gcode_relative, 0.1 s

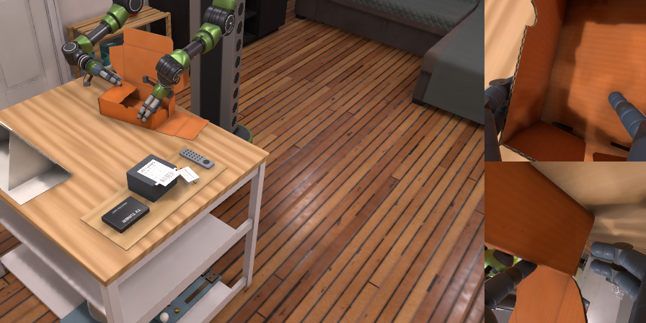R 537 -116 63, -25 81 -52, -72 -52 -46, 58, tips 0 -40 135, 12 35 136, -12 35 137. L 636 75 39, 36 -37 -86, -93 -17 -32, 101, tips 0 62 145, 12 -55 147, -12 -57 146. Base. Camera 1905 957 1051, -73 -27 -63, -40 91 6

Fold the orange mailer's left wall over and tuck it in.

T1 G91 G1 X4.0 Y-0.7 Z-1.1 A-1.9 B-3.8 C2.4 S56.5
T2 G91 G1 X0.0 Y0.0 Z0.0 A0.0 B0.0 C0.0 S98.1
